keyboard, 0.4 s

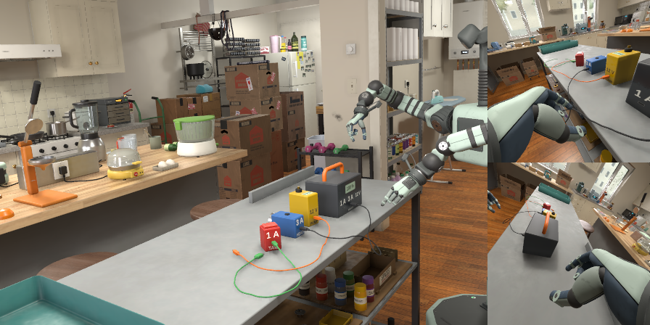R 483 343 2043, 14 93 -34, -94 1 -35, 29, tips 12 11 104, 13 68 106, 5 37 62, -9 34 56. L 460 489 1556, -48 77 42, 66 0 75, 23, tips 12 -15 105, 13 -64 105, 5 -37 62, -8 -34 55. Base. Camera 573, -1 20 98, 100 7 0

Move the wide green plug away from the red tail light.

R> w1 L> w1 B 15 18 -1.0
